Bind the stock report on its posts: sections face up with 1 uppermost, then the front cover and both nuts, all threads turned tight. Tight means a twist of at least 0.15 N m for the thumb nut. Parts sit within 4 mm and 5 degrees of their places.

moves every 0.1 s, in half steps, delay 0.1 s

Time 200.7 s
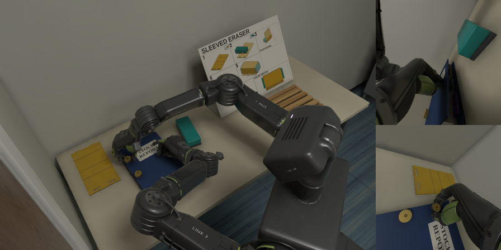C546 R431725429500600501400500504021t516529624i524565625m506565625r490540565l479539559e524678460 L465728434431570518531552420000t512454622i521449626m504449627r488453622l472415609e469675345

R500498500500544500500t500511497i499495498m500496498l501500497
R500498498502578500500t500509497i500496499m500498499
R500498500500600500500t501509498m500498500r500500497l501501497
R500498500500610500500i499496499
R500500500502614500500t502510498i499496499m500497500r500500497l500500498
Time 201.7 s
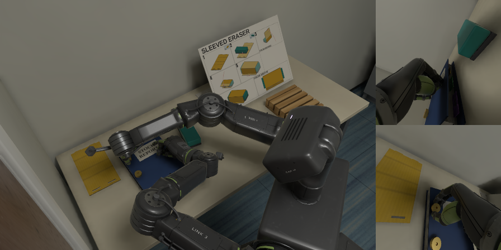C546 R431725429500600500477500597019t514529624i524563625m506563625r490541559l479540553e508674434 L465728434431570518531552420000t512454622i521449626m504449627r488453622l472415609e469675345

R500498502500418500500t500496500i500505500m500505500
R502500501498396500500i500504500
R502498500498390500500t500501500i500498500m500499501r500499505l500499505
R500498498498392500500t501505499i500498500m500499500
R499498496498396500500t500502500i500499500m500500501r500500505
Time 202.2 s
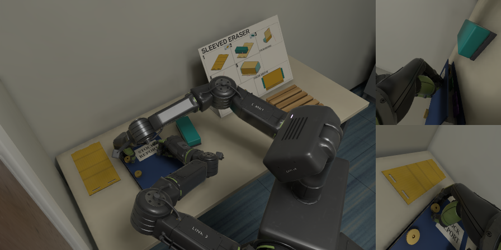C546 R431725429501600500410501543023t515527624i524565625m506566625r490540564l478539558e520674455 L465728434431570518531552420000t512454622i521449626m504449627r488453622l472415609e469675345

R500498498499416502500t500502500i499500500m500499500r500500502
R500496498499448502500t500506499i499498499m500497499r500500499l501501499
R500498498500490502500t501510498i499495499m500495498r500500497l501501497
R500498498500534500500t501511497
R500498498500570498500i500496499m500497499r500500497l501500498
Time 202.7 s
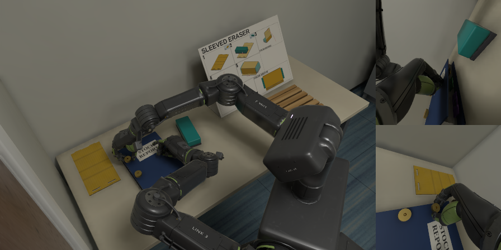C546 R431725429500600500401500515019t514530624i523564625m507563624r490540563l479540557e523676459 L465728434431570518531552420000t512454622i521449626m504449627r488453622l472415609e469675345

R500500500500594500500i500495499r500500497l500500498
R500500500502608500500l500500498
R500500500502614500500r500500497l500500498
R500498500502608500500t503510498i499496499r500500497l500501498
R500500500502592500500l500501498
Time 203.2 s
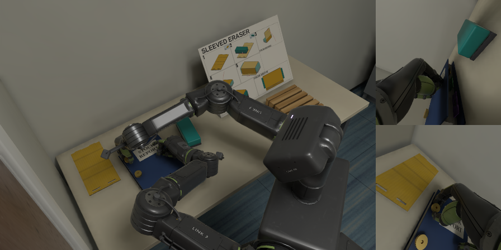C546 R431725429500600499455501589018t514530624i524563625m507562624r490540559l479540554e511673441 L465728434431570518531552420000t512454622i521449626m504449627r488453622l472415609e469675345

R500500500502560500500t502506499i499498500m500499500r500500499l500500499
R502500501502518500500t500501500i501500500m500499500r500500501l500499501
R500500502500474500500t500498500i500502500m500502500r500500502
R500500502500430500500t500496500i500504500m500504500
R500498502500402500500
